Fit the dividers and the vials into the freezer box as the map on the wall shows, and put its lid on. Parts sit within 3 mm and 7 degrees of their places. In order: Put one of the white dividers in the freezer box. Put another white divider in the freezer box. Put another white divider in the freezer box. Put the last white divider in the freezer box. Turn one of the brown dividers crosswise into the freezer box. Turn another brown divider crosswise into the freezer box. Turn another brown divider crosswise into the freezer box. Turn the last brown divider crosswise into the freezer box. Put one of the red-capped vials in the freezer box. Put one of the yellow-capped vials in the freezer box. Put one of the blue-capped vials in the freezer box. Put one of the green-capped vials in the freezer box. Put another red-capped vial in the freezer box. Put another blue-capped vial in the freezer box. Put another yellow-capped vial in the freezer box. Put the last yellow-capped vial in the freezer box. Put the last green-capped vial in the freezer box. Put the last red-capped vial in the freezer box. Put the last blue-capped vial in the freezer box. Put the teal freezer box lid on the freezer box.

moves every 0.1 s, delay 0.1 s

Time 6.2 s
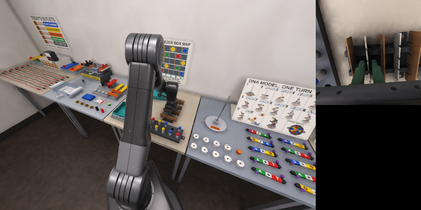C542 R522657397500600500541500591015e491530342

hold
hold
R499498499
R499494499
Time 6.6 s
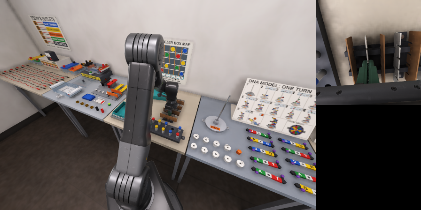C542 R522657397500600500541500591001e491530342

R499487499
R500478499
R497470499
R483467499
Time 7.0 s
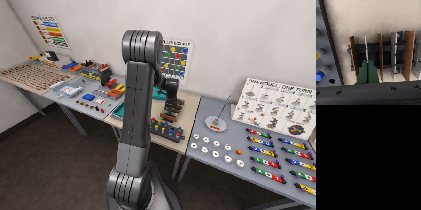C542 R521650396500600500541500591001e490527338

R467470500
R454480500
R448491500
R446498500
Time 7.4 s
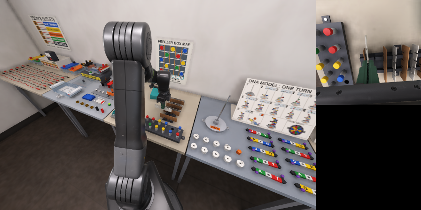C542 R506639397501600500541500591001e482522330

R445500500
R445500500
R445499500
R445499501
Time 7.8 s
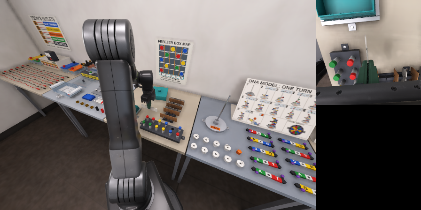C542 R482639397501600500541500591001e472520328

R446500501
R446500500
R446500500
R446500500
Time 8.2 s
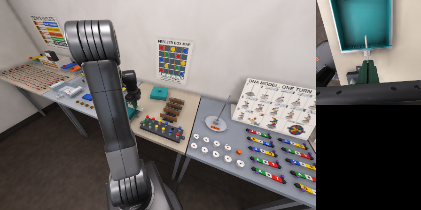C542 R458639398501600500541500591001e463521327

R449502500
R459504500
R471506500
R485507500
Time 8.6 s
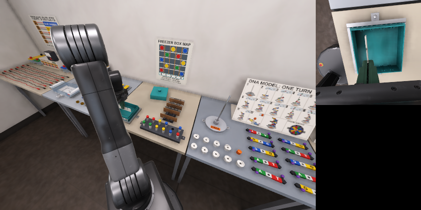C542 R439640398501600500541500591001e454523328

R496507500
R501504499
R501501499
hold
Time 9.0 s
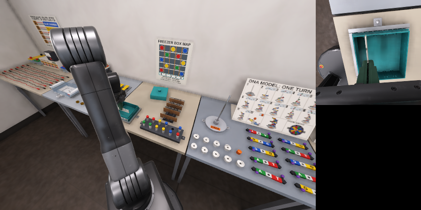C542 R435643398500600500541500591001e451524329

hold
hold
hold
R501500499
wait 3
R501500498
R502500496
R502501496
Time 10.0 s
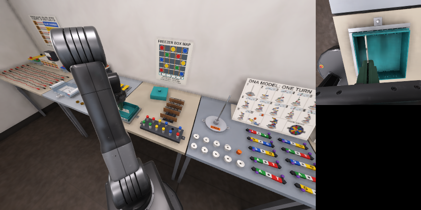C542 R436644398500600500541500591001e452524329

R501503498
R500505499
R500505499
R501505499
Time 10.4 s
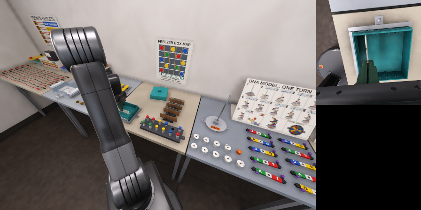C542 R436645397500600500541500591001e451525330

R501505499
R500505499
R500504499
R501504499
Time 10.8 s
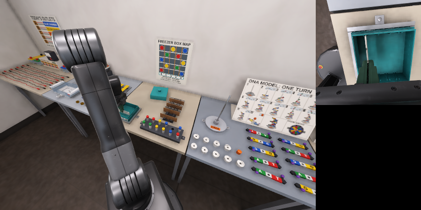C542 R436648397500600500541500591001e451525331

R501505499
R500505499
R500505499
R500505499
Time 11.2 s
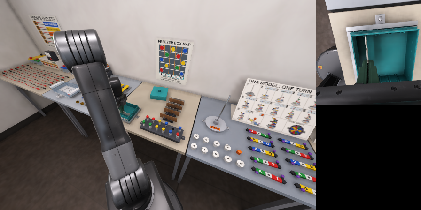C542 R436650397500600500541500591001e450526332

R500505499
R500505499
R501504500
R501504500
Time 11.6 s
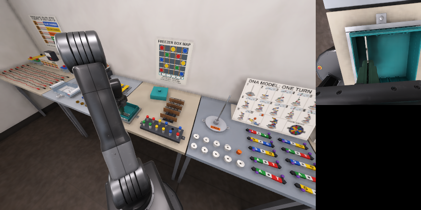C542 R436653397500600500541500591001e449527334

R500505499
R500505499
R500505499
R501505499
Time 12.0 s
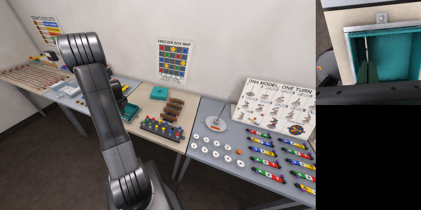C542 R436655397500600500541500591001e449528335

R500506499
R500499499
hold
hold
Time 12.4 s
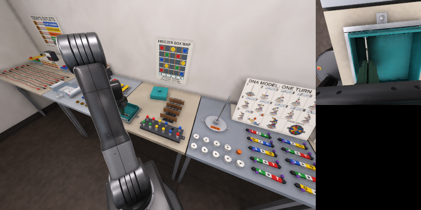C542 R436655397500600500541500591001e449528335

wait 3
R501499499500500500514
hold
hold
R500500499
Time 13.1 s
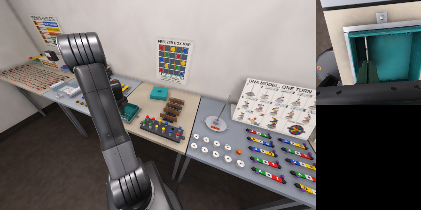C542 R436655397500600500541500591011e449528335

R500498499
R500486499
R502473499
R516470501
